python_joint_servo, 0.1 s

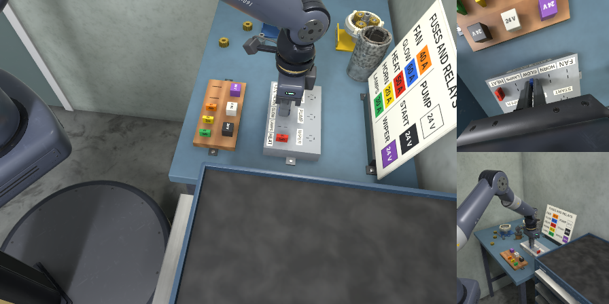R joints 37 64 61 0 55 21, 517 -341 47, 0 1 -100, 84 54 0, 6. Torso joints 494. Base. Camera 86 -570 605, 40 37 -84, 66 -75 -1
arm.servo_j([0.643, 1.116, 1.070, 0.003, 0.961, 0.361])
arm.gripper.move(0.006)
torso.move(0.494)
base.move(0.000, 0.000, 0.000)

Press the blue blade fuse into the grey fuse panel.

arm.servo_j([0.643, 1.115, 1.072, 0.003, 0.962, 0.362])
arm.gripper.move(0.022)
